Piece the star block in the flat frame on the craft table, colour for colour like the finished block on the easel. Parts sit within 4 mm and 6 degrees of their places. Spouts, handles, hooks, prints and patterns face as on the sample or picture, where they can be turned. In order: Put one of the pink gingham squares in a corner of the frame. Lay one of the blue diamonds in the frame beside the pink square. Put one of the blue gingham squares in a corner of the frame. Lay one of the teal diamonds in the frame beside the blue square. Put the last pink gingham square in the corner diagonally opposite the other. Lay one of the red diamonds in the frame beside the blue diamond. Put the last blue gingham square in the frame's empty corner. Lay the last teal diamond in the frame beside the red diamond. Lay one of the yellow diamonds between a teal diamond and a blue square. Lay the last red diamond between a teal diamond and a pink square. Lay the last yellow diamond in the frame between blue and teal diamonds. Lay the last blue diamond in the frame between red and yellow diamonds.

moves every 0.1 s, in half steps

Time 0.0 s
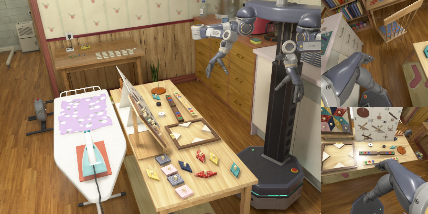C528 R574686698515593467409526532096t515488623i521606624m504606625r487607622l472604602e554638773 L648684612465593504443475579096t515512623i521394624m504394625r487393622l472396602e723623609

R501500502 L501498502
Lm500502500
Li498500500m500519499r500511501l500502501
Li496500500m500544485r500542494l502524507
Li495500500m502555462r502563467l506554496
Lm502540456r503550448l507561468
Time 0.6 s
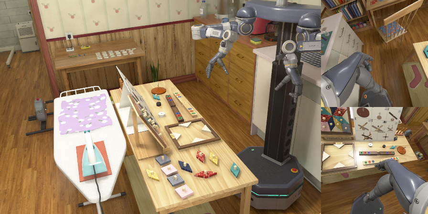C528 R574686698515593467409526532096t515488623i521606624m504606625r487607622l472604602e554638773 L647684612465593504443475579076t515512623i517395624m505448599r488450602l476438605e723623609

Li498500500l505538455
Ll501511465
Lm500501494l500500486
Lm500500495r500500495l501500495
Rm500498500 Ll501499497
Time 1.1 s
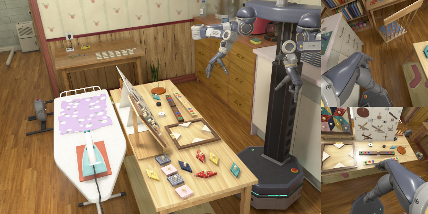C528 R574686698515593467409526532096t515488623i521606624m504606625r487607622l472604602e554638773 L647684612465593504443475579072t515512623i515394624m506456575r490460568l479462562e723623609

Ri498500500m500481499r500489501l500498501 Ll500499497
Ri496500500m500456485r500458494l502476507 Ll500499499
Ri495500500m502445462r502437467l506446496
Rm502459456r503450448l507439468
Ri498500500m502483469l505462455
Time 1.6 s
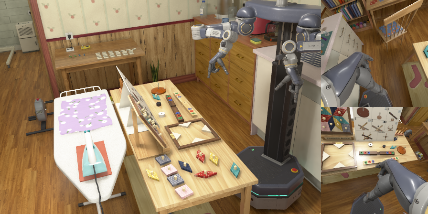C528 R574686698515593467409526532072t515488623i516604624m506545585r490540580l478541586e554638773 L647684612465593504443475579072t515512623i515394624m506456574r490460566l479461560e723623609

Rl501489465
Rm500499494l500500486
Rm500500496r500501495l501500495
R501502502l501501496 L501504502
R501514502l500501497e500516500 L501516502e499516498
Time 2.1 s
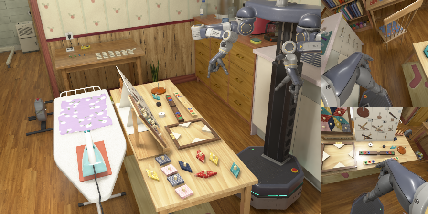C528 R574686698515593467409526531072t515488623i515605624m506544575r490541567l479539560e554638773 L647684612465593504443475579072t515512623i515394624m506456574r490460566l479461560e723624609

R501530502r500500499l500501499e500532500 L501530502e499532498
R501544502e500540500 L501542502e499542498
R501546502e500540500 L501546502e497542499
R501542502e500542500 L502544503e499542498
R502534503e500538500 L504534502e500538500
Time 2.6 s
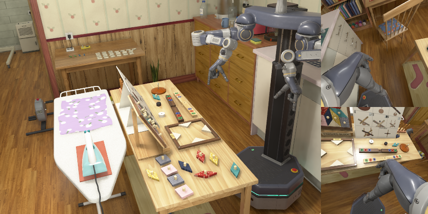C528 R574698698515593467409526532072t515488623i515605624m506544575r490540566l479539560e554649773 L647697612465593504443475579072t515512623i515394624m506456574r490460566l479461560e723634609

R502536503e500538500 L503534501e500538500
R501538502e500540500 L501538502e497540499
R501538502e500538500 L501538502e497540499
R501536502e499538498 L501536502e497538499
R501534502e499540498 L501534502e498538501
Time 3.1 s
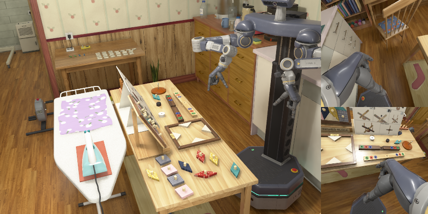C528 R574708698515593467409526532072t515488623i515605624m506544575r490540566l479539560e554660773 L648706612465593504443475579072t515512623i515394624m506456574r490460566l479461560e723645609

R501526502e499536498 L501526502e500532500
R501512502 L501512502e502520499
Le497504499
hold
hold
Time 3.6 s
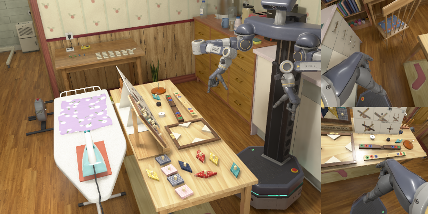C528 R574712698515593467409526532072t515488623i515605624m506544575r490540566l479539560e554664773 L647710612465593504443475579072t515512623i515394624m506456574r490460566l479461560e723649609

B502500499
B508502493
B517505484
B528508474
B537511466
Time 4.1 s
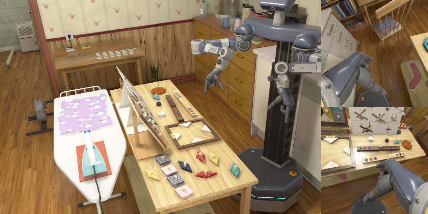C528 R568711697512593466411526537072t515488623i515605624m506544575r490540566l479539560e552664773 L635709607465593506448475582072t515512623i515394624m506456574r490460566l479461560e713649601

B544512460
B550513456
R501500502 B553514452
B555514450
B554513451
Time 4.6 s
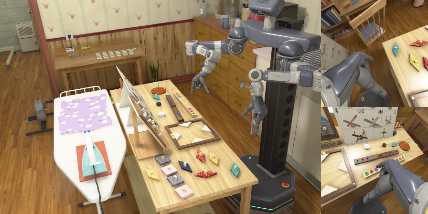C528 R544712693506593464419526553072t515488623i515605624m506544575r490540566l479539560e543664771 L594710592467593513464475590072t515512623i515394624m506456574r490460566l479461560e672649574

B551513453
B546512457
B541511463
B533509471
B523506479
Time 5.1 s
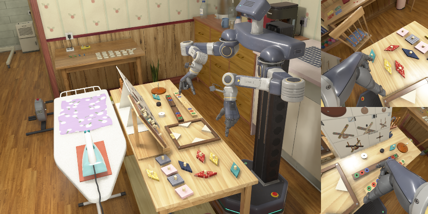C528 R525712694501593464427526564072t515488623i515606624m506544575r490540566l479539560e536664771 L561710587469594517477475594072t515512623i515394624m506456574r490460566l479461560e632649556

B513504487
hold
hold
hold
hold
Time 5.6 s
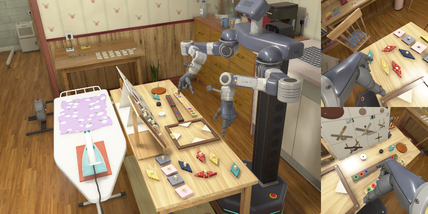C528 R525711695500593463428526565072t515488623i515606624m506544575r490540566l479539560e535664771 L559709587469593518478475594072t515512623i515394624m506456574r490460566l479461560e627649555

hold
hold
hold
hold
R502498503t500502501i500498501 L503498501t500498501i500502501
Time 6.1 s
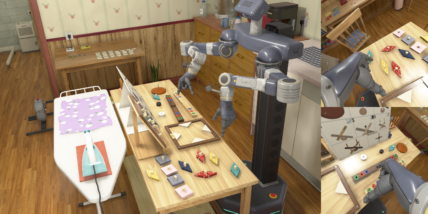C528 R524712694501593464428526565072t515488623i515605624m506544575r490540566l479539560e535664771 L558710587469593518478475594072t515512623i515394624m506456574r490460566l479461560e626649554

R490502515t500510502i500490502 L493502495t500490502i500510502
R473508529t500512501i500488501 L481508490t500488501i500512501
R455512551500502504500t500513501i500489500 L471514485499504503500t500487501i500511500
R442516568500506509500 L466516480497506506500
R437518575499506510500i500491499 L461516476496510509500i500509499
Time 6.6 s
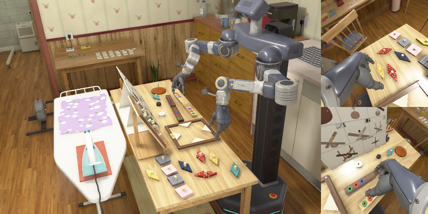C528 R512715707496593464429523566048t515504626i516590625m506544575r490540566l479539560e543664782 L550713583467593518482475595048t515496626i516410625m506456574r490460566l479461560e624652554

R435518576499506510500t500503498i500488500 L457520474495512512500t500497498i500512500
R435518576500508512500t500507499i500488500 L455522470494514513500t500493499i500513500
R434518574500508512500t500510499i500488500 L452522468492514514500t500490499i500512500
R434518574500506512500t500511500i500488500 L452522468493514516500t500489500i500512500
R435518576500506512500t500511500i500490500 L451522470494514515500t500489500i500507500
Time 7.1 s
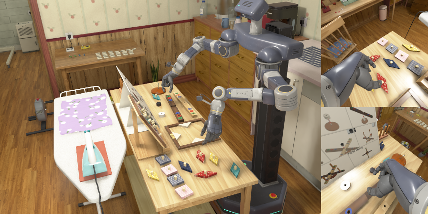C528 R493720728485592464431516570027t515515624i516570625m506544574r490540566l479539560e559665794 L536719574458589518498480598027t515485624i516430625m506457574r490460566l479461560e625658554

R437516575500506512500t500510500i500495500 L453522469494514513500t500490500i500505500
R437518575500508512500t500510500i500497500 L453522469492516514500t500490500i499503500
R434518574499508510500t500504499i500493498m500500499r500500499l500500499 L453524469493516516500t500496499i500507498l500500499
R434518574500506509500t500499500i499499500m500500499r500499500l500500499 L452522468494514515500t500501500i500502500
R436518573501506511500t500502500i500497500 L452522468494514515500t500498500i500503500
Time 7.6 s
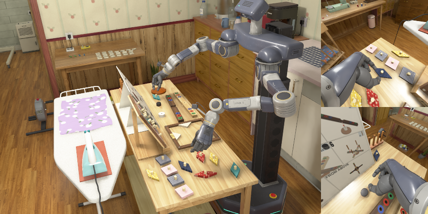C528 R474726749474590465434510574015t515524624i515564625m506544574r490540566l479539559e565667797 L522726566450584519515486598016t515476624i516435625m506457574r490460566l479461559e624666555

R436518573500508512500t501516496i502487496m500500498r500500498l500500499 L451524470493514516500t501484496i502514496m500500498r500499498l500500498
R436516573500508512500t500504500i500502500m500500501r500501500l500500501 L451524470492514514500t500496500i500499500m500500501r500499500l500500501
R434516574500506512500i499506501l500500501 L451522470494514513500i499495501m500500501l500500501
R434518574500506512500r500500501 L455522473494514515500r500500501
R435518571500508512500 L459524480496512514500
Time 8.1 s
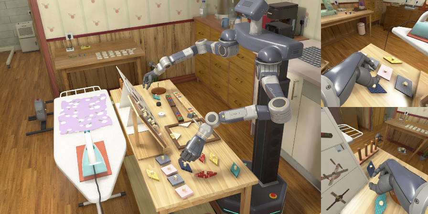C528 R455731770463587467438504578011t515528624i515566625m506544575r490540566l479539560e564671796 L508733558443579522530495595011t515472624i515435625m506456575r490459566l479461560e621674556

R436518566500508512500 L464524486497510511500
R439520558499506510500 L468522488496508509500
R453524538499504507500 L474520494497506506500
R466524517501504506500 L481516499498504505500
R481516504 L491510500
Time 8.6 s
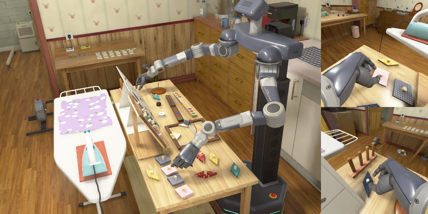C528 R441738782456584468441500581012t515528624i515566625m506544575r490540566l479539560e556675790 L500739556439576524536500593012t515472624i515435625m506456575r490460566l479461560e617681559

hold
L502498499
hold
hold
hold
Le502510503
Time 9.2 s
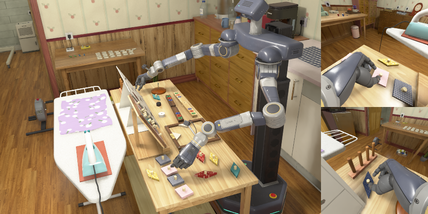C528 R441738782456584469442500581012t515528624i515566625m506544575r490540566l479539560e555676789 L500739556439576524536500593012t515472624i515435625m506456575r490460566l479461560e616681559

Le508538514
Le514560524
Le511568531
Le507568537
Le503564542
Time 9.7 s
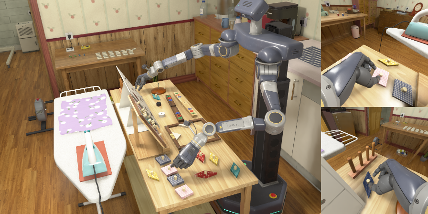C528 R441738782456584469442500581012t515528624i515566625m506544575r490540566l479539560e555676789 L500739556439576524536499593012t515472624i515435625m506456575r490460566l479461560e620696566

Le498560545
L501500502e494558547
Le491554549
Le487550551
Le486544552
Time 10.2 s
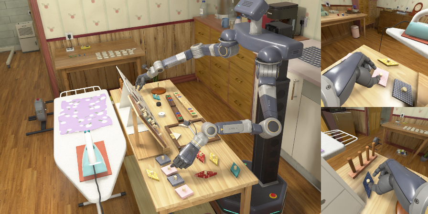C528 R441738782456584469442500581012t515528624i515566625m506544575r490540566l479539560e555676789 L499739556439576524536499593012t515472624i515435625m506456575r490460566l479461560e618712579

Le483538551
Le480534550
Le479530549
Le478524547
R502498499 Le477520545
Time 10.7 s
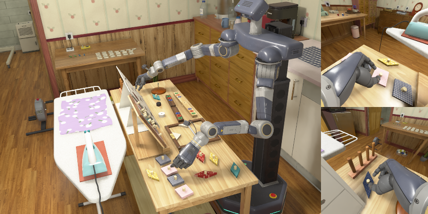C528 R441738782456584469442500581012t515528624i515566625m506544575r490540566l479539560e555676789 L500739556439576524536500593012t515472624i515435625m506456575r490460566l479461560e613721593

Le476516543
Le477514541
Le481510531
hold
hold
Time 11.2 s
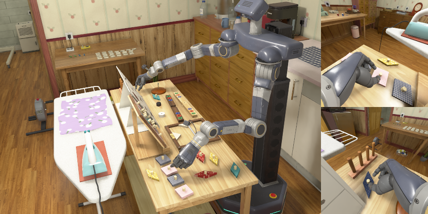C528 R441738782456584468442500581012t515528624i515566625m506544575r490540566l479539560e555676789 L499739557439576524536500593012t515472624i515435625m506456575r490460566l479461560e609724602

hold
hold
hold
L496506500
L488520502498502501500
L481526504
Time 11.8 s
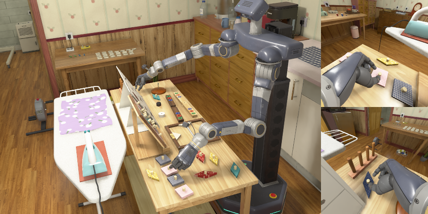C528 R441738782456584468442500581012t515528624i515566625m506544575r490540566l479539560e555676789 L497742557439576524537500593012t515472624i515435625m506456575r490460566l479461560e608724602

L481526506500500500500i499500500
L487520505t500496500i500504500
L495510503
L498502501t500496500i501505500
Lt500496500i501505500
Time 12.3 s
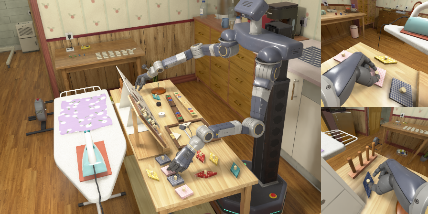C528 R441738782456584468442500581012t515528624i515566625m506544575r490540566l479539560e555676789 L494745558439576524537500593006t515468624i516439625m506457574r490460566l479461560e606724602

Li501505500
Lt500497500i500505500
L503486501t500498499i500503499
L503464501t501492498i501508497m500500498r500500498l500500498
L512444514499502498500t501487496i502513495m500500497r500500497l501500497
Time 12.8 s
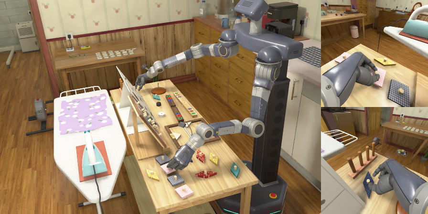C528 R441738782456584469442500581012t515528624i515566625m506544575r490540566l479539560e555676789 L495740558439576524537500593002t515467624i516443625m506456573r490460565l478461559e606723602

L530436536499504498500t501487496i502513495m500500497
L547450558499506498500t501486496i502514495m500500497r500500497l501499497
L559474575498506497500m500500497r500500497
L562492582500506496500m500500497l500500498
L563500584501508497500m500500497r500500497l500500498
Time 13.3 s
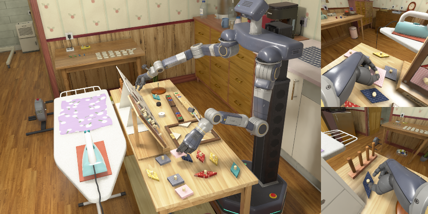C528 R441738782456584468442500581012t515528624i515566625m506544575r490540566l479539560e555676789 L509731577442578525541501591002t515466624i516443625m506456569r490460561l479460555e614728610

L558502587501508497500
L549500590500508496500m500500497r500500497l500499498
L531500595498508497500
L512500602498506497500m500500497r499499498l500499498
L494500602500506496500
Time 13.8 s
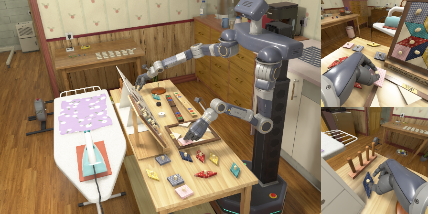C528 R441738782456584468442500581012t515528624i515566625m506544575r490540566l479539560e555676789 L518732600446580527546501589002t515466624i516443625m506456565r490459558l479459552e625732623

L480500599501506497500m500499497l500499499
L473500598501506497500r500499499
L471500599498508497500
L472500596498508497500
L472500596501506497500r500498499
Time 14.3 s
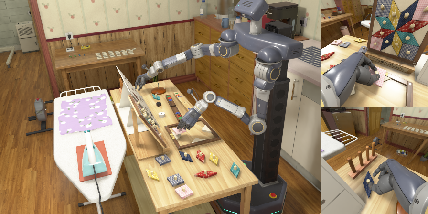C528 R441738782456584468442500581012t515528624i515566625m506544575r490540566l479539560e555676789 L510732631451582530552500586002t515466624i516443625m506455563r490458556l478458551e617730620

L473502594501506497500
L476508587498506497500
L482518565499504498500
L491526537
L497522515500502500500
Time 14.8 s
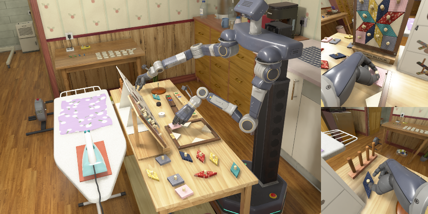C528 R441738782456584468442500581012t515528624i515566625m506544575r490540566l479539560e555676789 L505737649454583531555500584002t515466624i516443625m506455563r490457556l478458551e606728620

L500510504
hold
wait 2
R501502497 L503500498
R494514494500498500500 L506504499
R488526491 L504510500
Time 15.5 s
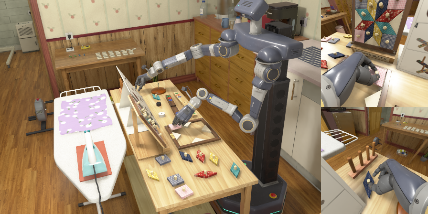C528 R440740781456584468441500581012t515528624i515566625m506544575r490540566l479539560e554677788 L505738649454583531555500583002t515466624i516443625m506455563r490457556l478458551e606728620

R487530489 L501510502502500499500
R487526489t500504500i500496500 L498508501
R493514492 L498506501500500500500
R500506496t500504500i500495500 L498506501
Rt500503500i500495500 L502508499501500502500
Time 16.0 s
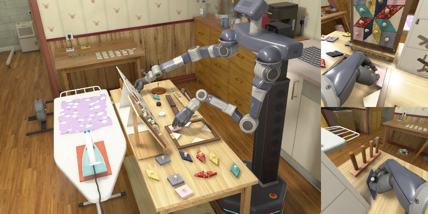C528 R437746779456584468441500581006t515531624i515562625m506544574r490540566l479539560e550680784 L504741650454583531555499583002t515466624i516443625m506455563r490457556l478458551e606728620

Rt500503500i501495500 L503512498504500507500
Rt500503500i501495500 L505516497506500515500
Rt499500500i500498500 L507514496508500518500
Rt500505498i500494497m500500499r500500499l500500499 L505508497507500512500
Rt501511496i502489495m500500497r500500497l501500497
